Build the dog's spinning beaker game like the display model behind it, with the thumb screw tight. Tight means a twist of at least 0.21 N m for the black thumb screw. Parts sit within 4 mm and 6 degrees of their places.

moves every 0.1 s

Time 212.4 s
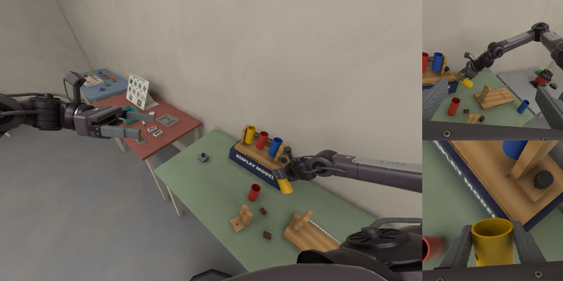C543 R582653353504585553596481523049e619551268 L455555321598519504510470405110e372567244

R459479530514518510500
R462477533515518509500
R467477534514517507500
R474480530512515505500
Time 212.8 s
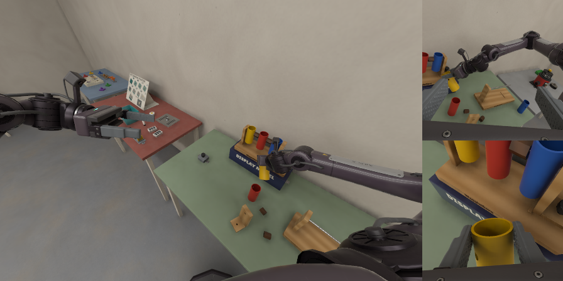C543 R563643369510571570599495490049e615567274 L455555321598519504510470405110e372567244

R482484522509511503500
R489489513506507502500
R496494505
hold
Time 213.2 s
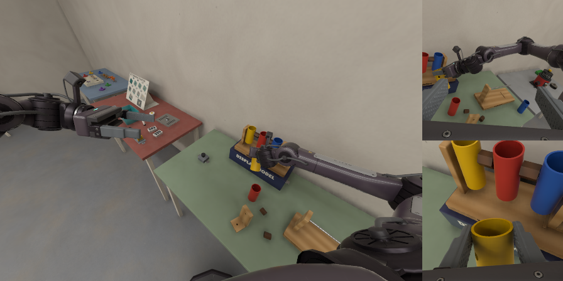C543 R558639377517565574598500478049e611575278 L455555321598519504510470405110e372567243

hold
hold
hold
hold
R500500499
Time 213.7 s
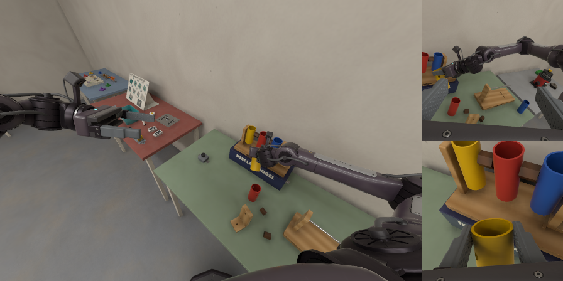C543 R558639377517565574598500478049e611575278 L455555321598519504510470405110e372567243

hold
hold
hold
B500502498
B501510491
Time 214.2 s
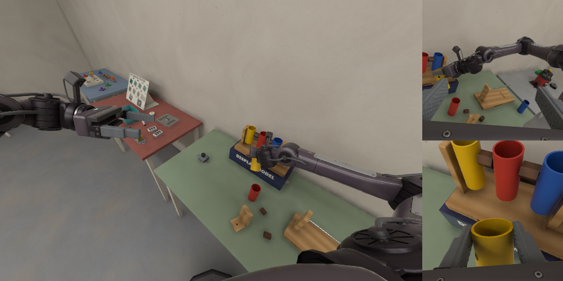C543 R558639377516565574598500478049e611575278 L455555321598519504510470405110e372567243

B503520480
B505531470
B507540462
B509548455
